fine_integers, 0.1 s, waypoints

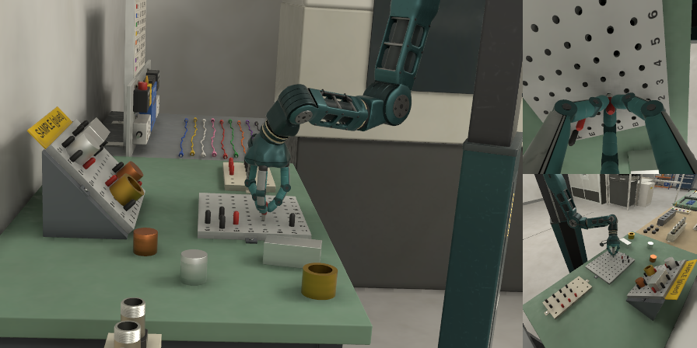R 314 271 50, 0 0 -100, -94 35 0, 6, tips 0 -10 151, 10 6 151, -10 6 151. Base. Camera -238 1686 499, 36 -90 -24, -92 -38 6
31402,27063,5005,-17891,25798,14,551,0,-1043,15124,968,559,15144,-1000,578,15102,0,0,0

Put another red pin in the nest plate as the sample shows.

31405,27093,4285,-17886,25793,13,1349,0,950,13922,-1573,-886,13202,1444,-819,13260,16,-1,-4
